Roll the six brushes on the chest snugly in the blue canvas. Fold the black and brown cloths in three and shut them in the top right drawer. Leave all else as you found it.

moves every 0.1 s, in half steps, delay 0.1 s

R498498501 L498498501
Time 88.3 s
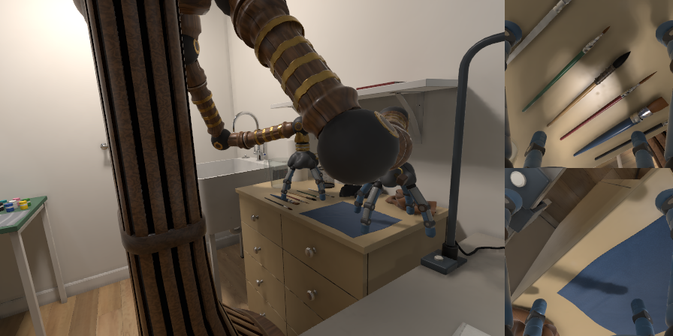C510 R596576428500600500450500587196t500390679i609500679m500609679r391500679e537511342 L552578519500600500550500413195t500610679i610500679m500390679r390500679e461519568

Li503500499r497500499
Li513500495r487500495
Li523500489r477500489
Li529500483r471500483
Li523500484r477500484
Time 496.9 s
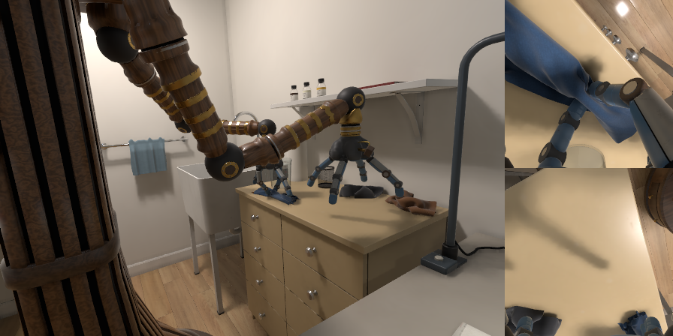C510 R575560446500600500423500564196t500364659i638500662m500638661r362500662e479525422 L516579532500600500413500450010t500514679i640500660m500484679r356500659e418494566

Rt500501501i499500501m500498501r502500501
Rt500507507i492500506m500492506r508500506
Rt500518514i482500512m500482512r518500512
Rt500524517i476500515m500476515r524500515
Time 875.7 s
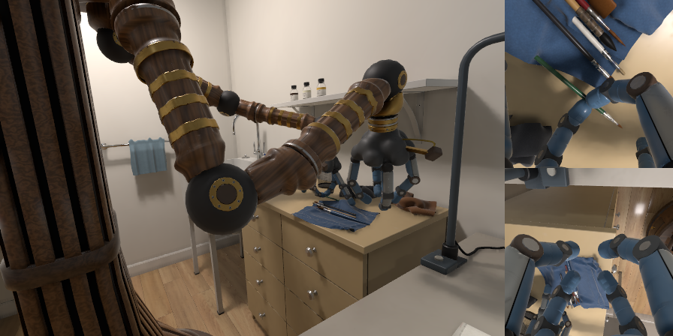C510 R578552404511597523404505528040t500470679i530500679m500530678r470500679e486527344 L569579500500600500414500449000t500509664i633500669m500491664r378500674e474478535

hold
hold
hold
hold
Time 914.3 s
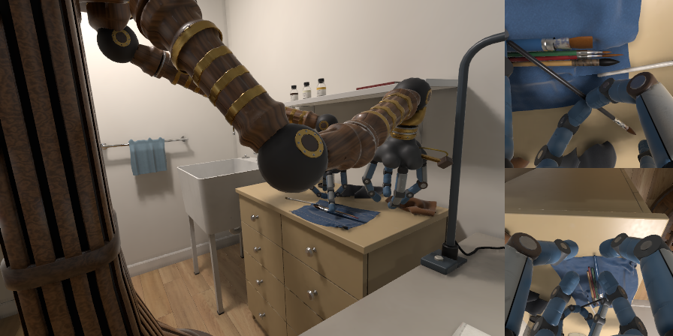C510 R595559425497597523404491526044t500468679i532500679m500531679r468500679e514514350 L569578489500600500402500518000t500509663i630500670m500491664r377500673e479474531

L496488493500490500500
L497482489500484500500
L496480484500480500500
L495480480500478500500e509492490
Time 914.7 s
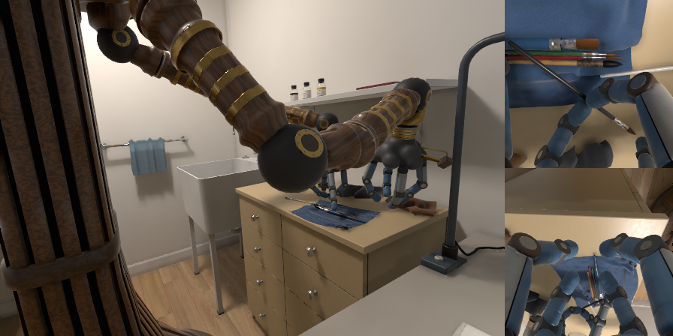C510 R595559425497597523404491526044t500468679i532500679m500531679r468500679e514514350 L569575486500600500400500506000t500509663i631500670m500491664r379500674e479473531

L496482478500474500500e510494488
L496488478500470500500e509500484
L495494476500470500500e508504481
L497498474500470500500
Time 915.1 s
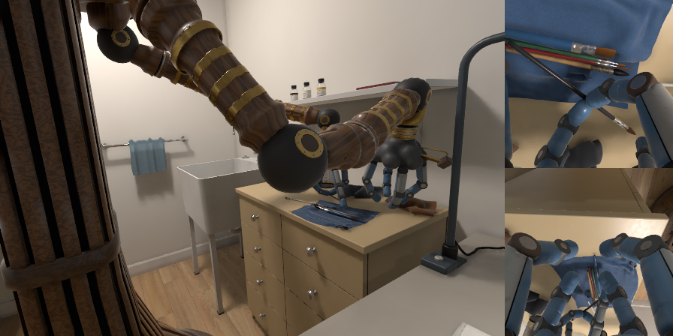C510 R595559425497597523404491526044t500468679i532500679m500531679r468500679e514514350 L569573481500600501401500485000t500509663i631500670m500491664r379500674e480473529

L497498476500470500500
L494498477500470500500
L494500477500472500500
L495502476499472498500
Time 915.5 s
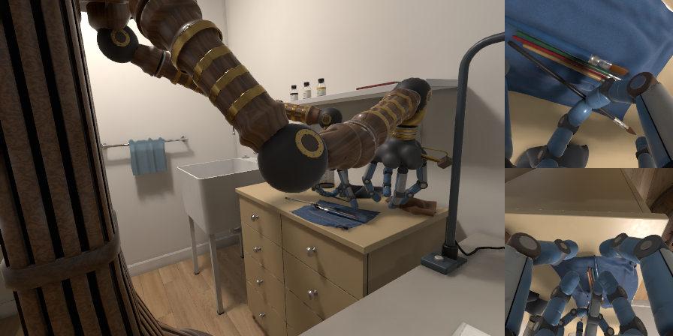C510 R595559425497597523404491526044t500468679i532500679m500531679r468500679e514514350 L569573477500600501406500465000t500509663i631500670m500491664r379500674e481475526

L497500476499470498500
L497500476500472500500e509502478
L497504476500476500500e511500476
L497516480500486500500
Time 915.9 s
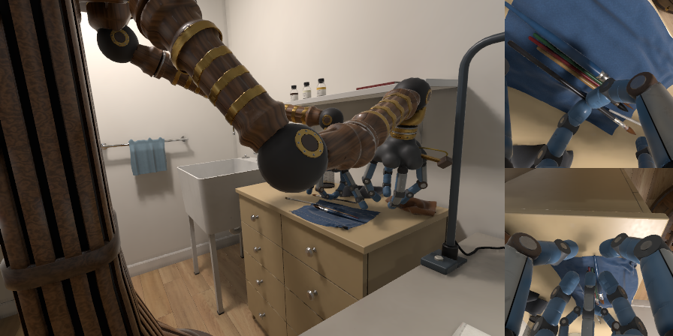C510 R595559425497597523404491526044t500468679i532500679m500531679r468500679e514514350 L569574470500600500417500444000t500509663i631500670m500491664r379500674e482476523

L496526486
L496526493
L496518499
L496508501
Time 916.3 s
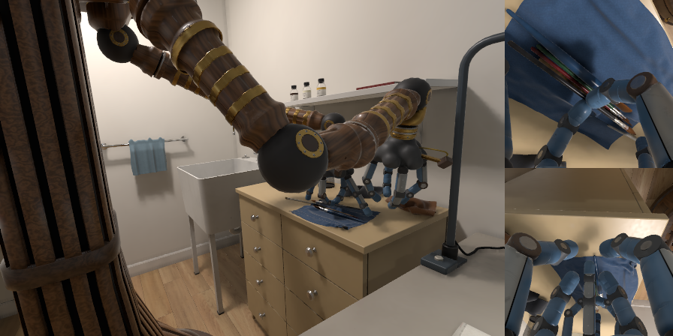C510 R595559425497597523404491526044t500468679i532500679m500531679r468500679e514514350 L568579468499600500418500442000t500509663i631500670m500491664r379500674e482478519

L496500501501500498500
hold
hold
L498500499
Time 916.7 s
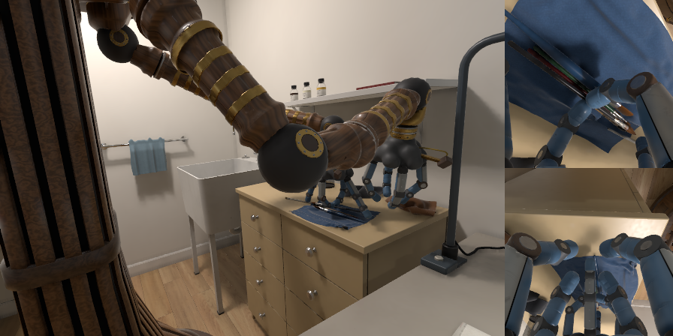C510 R595559425497597523404491526044t500468679i532500679m500531679r468500679e514514350 L568580469500600501418501442000t500509663i631500670m500491664r379500674e482479520

L498502499
L498502499
L498502501
hold
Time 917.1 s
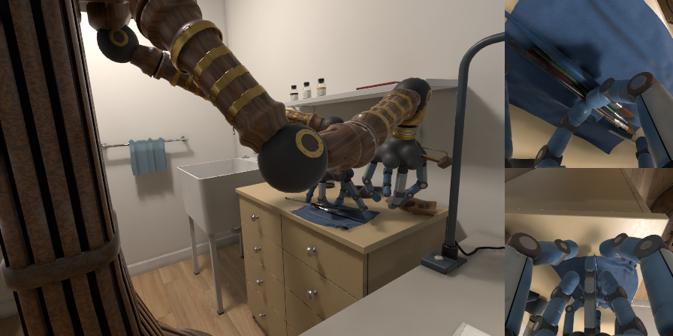C510 R595559425497597523404491526044t500468679i532500679m500531679r468500679e514514350 L568580468500600501418500442000t500509663i631500670m500491664r379500674e482479519

hold
hold
Lt500498498i501500500m500503498
Lt500499500m500501500
Lt500501500m500499500
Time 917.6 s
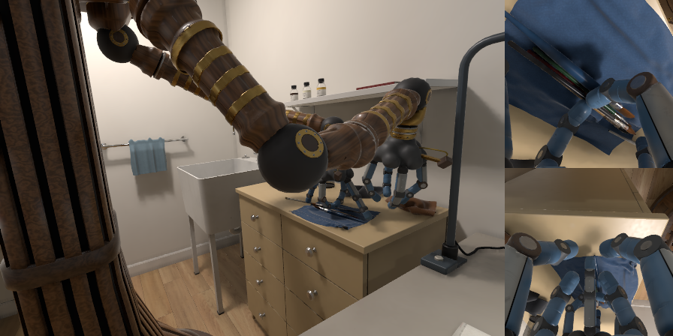C510 R595559425497597523404491526044t500468679i532500679m500531679r468500679e514514350 L568581468500600501418501442000t500509663i630500670m500491664r379500674e482479519

Lt500502500i500500501m500498500
Lt500504500i501500499m500496500r495500498
Lt500509500i508500494m500491500r486500492
Li510500492m500492499r484500490
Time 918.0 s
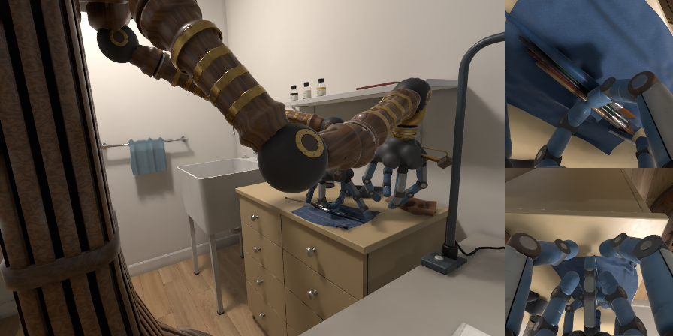C510 R595559425497597523404491526044t500468679i532500679m500531679r468500679e514514350 L568581468500600501418501442007t500514664i630500670m500487663r373500672e482479519

Li512500490r485500490
Li507500495r488500491
Lt500500499i505500496r492500493
Li505500496r495500496
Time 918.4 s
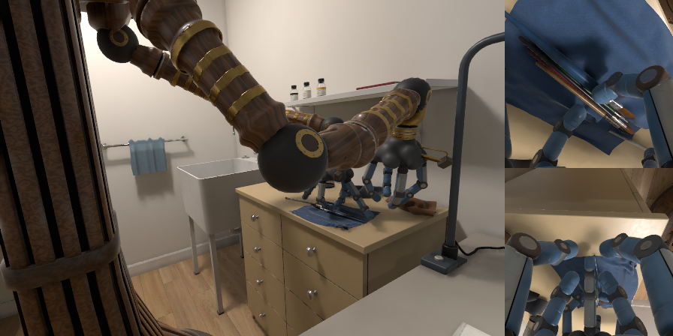C510 R595559425497597523404491526044t500468679i532500679m500531679r468500679e514514350 L568581468500600501418501442018t500519663i639500664m500481663r356500660e482479519

Li506500494r497500497
Li505500495r495500496
Li504500496
Li503500497r498500498
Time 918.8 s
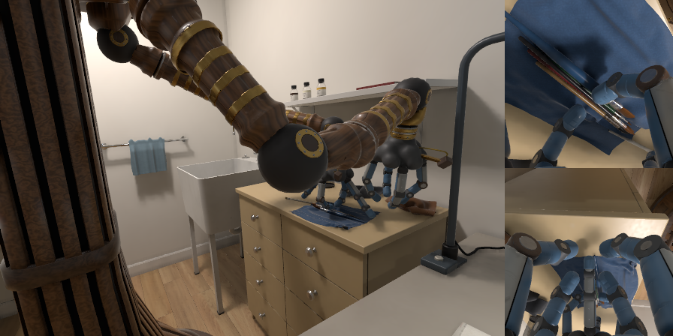C510 R595559425497597523404491526044t500468679i532500679m500531679r468500679e514514350 L568581468500600501418501442018t500518663i641500662m500481663r354500658e482479519

L496492501i503500497
L496482501
L495476503i503500497
L494474507i507500494
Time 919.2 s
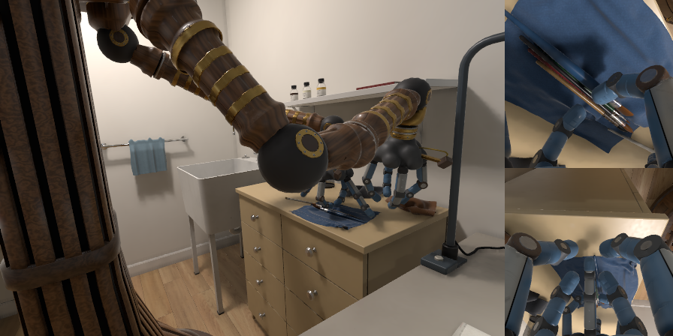C510 R595559425497597523404491526044t500468679i532500679m500531679r468500679e514514350 L568578468500600501418501442018t500518663i639500663m500481663r354500658e482478521

L487474521i507500494
L478476539i508500493e486490540
L471484550500498500500i503500497e480494548
L468492551499494502500e475502543
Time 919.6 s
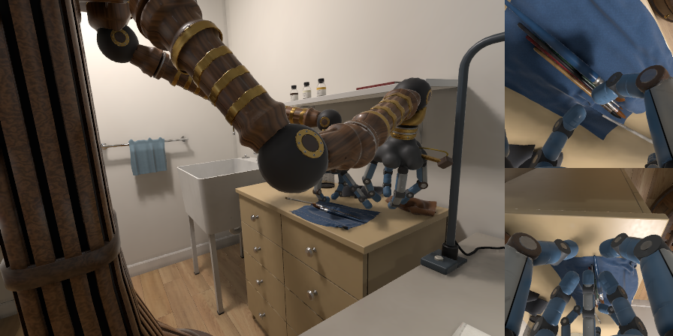C510 R595559425497597523404491526044t500468679i532500679m500531679r468500679e514514350 L564573476501600501419501442018t500518663i646500657m500481663r354500658e478477530

L466498551499492502500e472508540
L466500551500490500500e472506540
L465500548500490500500
L465500548499490502500
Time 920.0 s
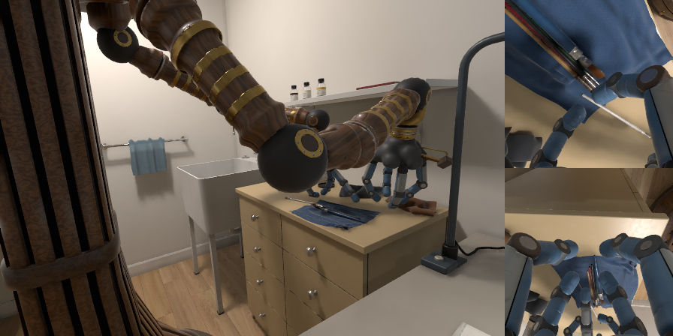C510 R595559425497597523404491526044t500468679i532500679m500531679r468500679e514514350 L557573487501600501423501436018t500518663i646500657m500481663r354500658e470478540

L464502550499490502500
L467504549500490500500
L469506547500490500500e471504529
L471506543499490502500e476502524
